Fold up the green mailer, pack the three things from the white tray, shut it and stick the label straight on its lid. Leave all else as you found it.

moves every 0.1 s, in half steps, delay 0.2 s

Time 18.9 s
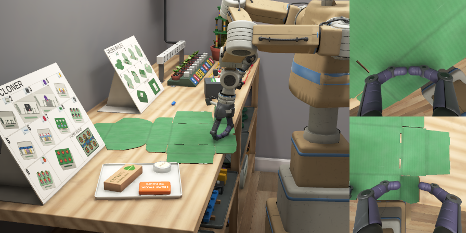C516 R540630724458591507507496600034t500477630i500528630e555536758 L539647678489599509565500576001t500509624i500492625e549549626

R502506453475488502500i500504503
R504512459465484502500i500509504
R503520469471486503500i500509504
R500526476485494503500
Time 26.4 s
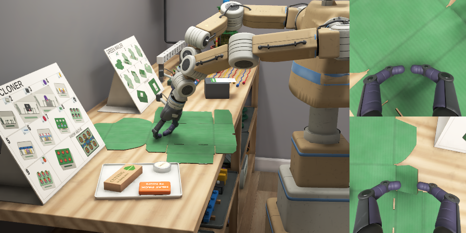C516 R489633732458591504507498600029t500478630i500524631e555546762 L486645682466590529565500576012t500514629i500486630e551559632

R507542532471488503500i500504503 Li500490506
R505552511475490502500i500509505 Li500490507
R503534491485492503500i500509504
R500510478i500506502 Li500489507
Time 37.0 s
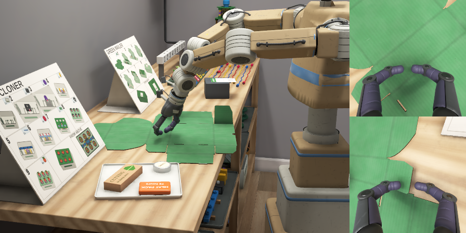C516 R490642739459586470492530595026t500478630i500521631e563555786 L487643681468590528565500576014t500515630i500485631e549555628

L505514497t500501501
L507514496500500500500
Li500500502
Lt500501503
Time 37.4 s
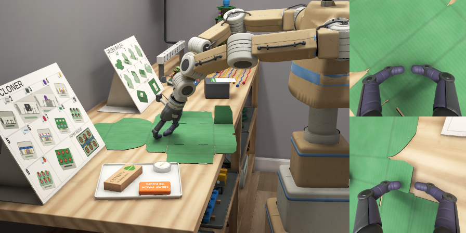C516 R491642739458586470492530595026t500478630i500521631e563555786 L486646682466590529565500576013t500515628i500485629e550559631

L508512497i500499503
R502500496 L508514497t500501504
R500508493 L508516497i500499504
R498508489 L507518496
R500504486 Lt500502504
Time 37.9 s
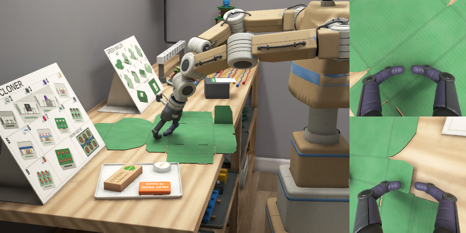C516 R491643739458586470492530595026t500478630i500521631e562555785 L486646682466590529565500576013t500515628i500485629e550559630

R501500480 Li500499504
R501496480 Lt500502504
R499492481503502501500 Lt500502505
R498488482509504499500 Li500498505
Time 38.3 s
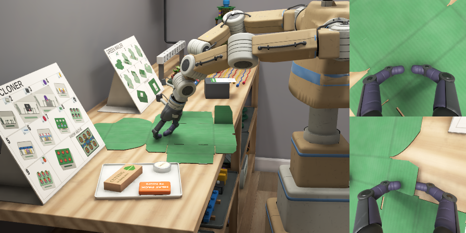C516 R490644736458586470492530595026t500478630i500521630e561557783 L486646682466590529565500576013t500515629i500486629e550559630

R499478481509504499500
R500466476 Lt500503505
R499458470 L506520498i500497504
R498458465i500499500 Lt500503505
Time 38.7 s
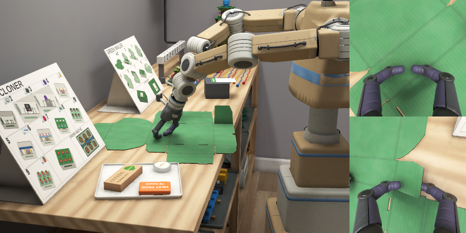C516 R490641732458587475494525597027t500478630i500522631e559555779 L486645681466590529565500576013t500515629i500486630e550559630

R497464461 Li500496505
R498472458
R497478453i500498499 Lt500503506
R496488452
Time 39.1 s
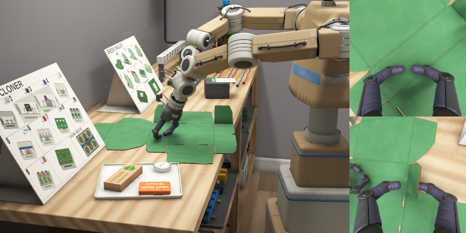C516 R490633725458587475495525597027t500478630i500522631e558550776 L486645681466590529565500576013t500515629i500486630e550559631

R498496451i500497499
R499504452i500497499 Li500495505
R498514458 Lt500504506
R497524468
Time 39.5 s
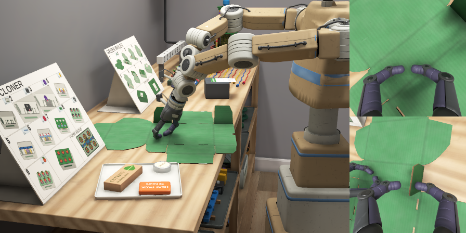C516 R489631714458587475495525597027t500478630i500522631e556549768 L486645682466590529565500576013t500515630i500486630e550559631

R499528477
R502532482
R501530487 Li500495505
R502530492 Lt500505505
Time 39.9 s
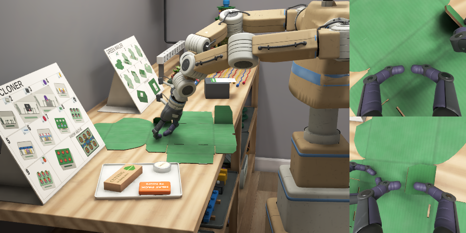C516 R488637708458587475495525597024t500478630i500519630e555553760 L486645682466590529565500576013t500515630i500486630e550559631

R501520494i500501501 Li500494505
R501510497i500502501
hold
Ri500503502
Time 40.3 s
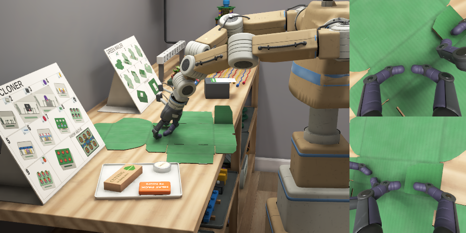C516 R488642706458587475495525597024t500478630i500519629e555557757 L486645681466590529565500576013t500515630i500486630e550559631

Lt500505505
Li500493505
R501494504i500504503
R502478513
R501464523 Li500492505
R504462531i500502501 Lt500505505
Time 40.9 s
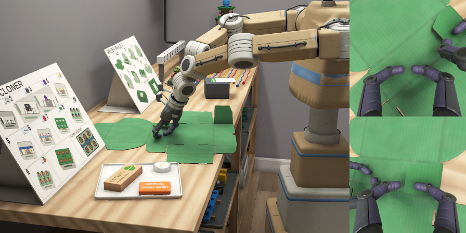C516 R488642707458587475495525597026t500478630i500521631e555557757 L486645681466590529565500576013t500515629i500486630e550559631

R503468537 Li500492506
R505476543i500500499
R505472543503500501500i500498499 Li500492506
R503458539506502498500 Li500491506
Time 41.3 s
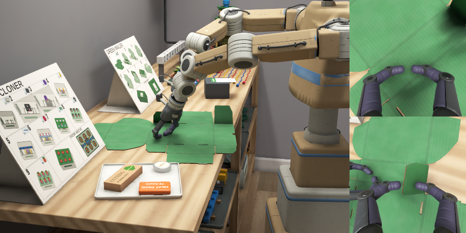C516 R489635714458587475495525597028t500478630i500523632e555552765 L486645682466590529565500576013t500515629i500486630e550559631

R500442522509498499500t500505500i500494500
R499432498513488501500
R498446472518472505500i500494500 L506506498
R496482452521456505500t500502500 L506480498t500506505
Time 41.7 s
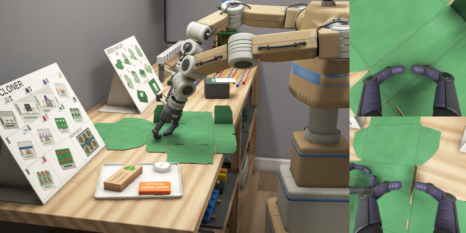C516 R489625721458588479493520598022t500481630i500519631e557545770 L486645682466590529565500576013t500515629i500486630e550559631

R496510440521446505500t500499499i500497498 L505464487502494499500t500513504i500484505
R498524436519442506500t500503498i500492496 L505462468503486498500t500507500i500492500
R502548450513454505500t500500499i500498499 L503474440505474497500t500501497i500500496
R504586473505476504500t500503499i500495498 L501488412509458496500t500497497i500505496
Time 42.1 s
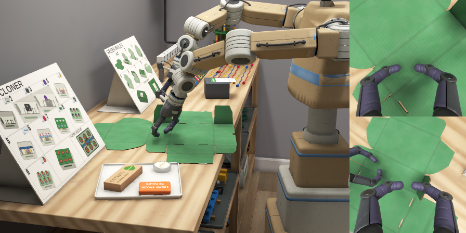C516 R488623710462590478459505591015t500483630i500514630e555540761 L486641679466590528562499578033t500524634i500475635e549555628

R502596492t500500501i500504502 L498498397511450495500i500505497
R503576501501500502500 L496502391510448493500t500498499
R504550502 L497502403508454494500
R506536501 L498502426507464496500
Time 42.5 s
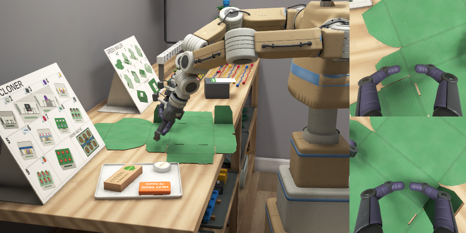C516 R487640705464590476445500583010t500485629i500512629e554550752 L485639660461589522535492593028t500522631i500478631e547552611

R504526502 L500500454503478498500
L502498484501492497500
Rt500499502 L502500499499498498500
Rt500500502i500500501
